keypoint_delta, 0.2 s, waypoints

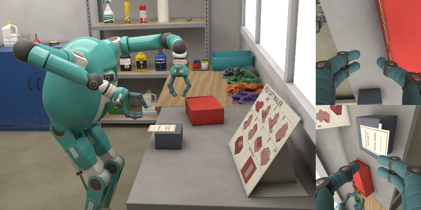R -92 507 1533, 80 60 11, -60 79 8, 30, tips 0 -24 145, 12 23 146, -12 23 146. L 85 530 1845, -4 99 -14, 96 0 -27, 28, tips 0 23 145, 12 -22 146, -12 -22 146. Base. Camera 1463, -1 30 95, 100 4 0

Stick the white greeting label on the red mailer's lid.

R500500500498502501503495500i500499500m500500500 L500500500504500499496500501t500501500i500500500m500500500 B500500500
